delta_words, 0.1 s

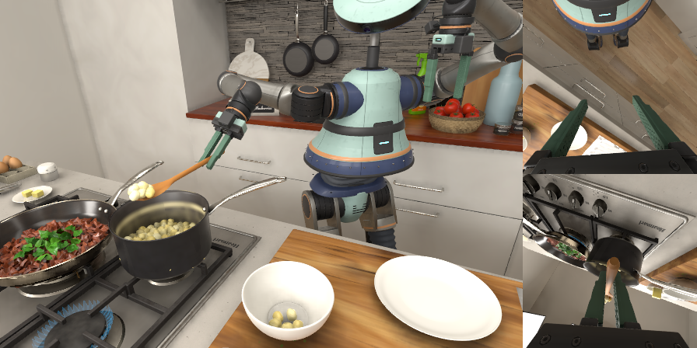R -151 306 758, -49 61 -63, 87 26 -42, 12. L 437 176 812, 0 100 0, 96 0 29, 80. Camera 501, -2 41 91, 100 5 0

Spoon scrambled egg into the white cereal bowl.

R right 8 up 12 near 11 ccw 1 tipleft 3 close 12 L right 0
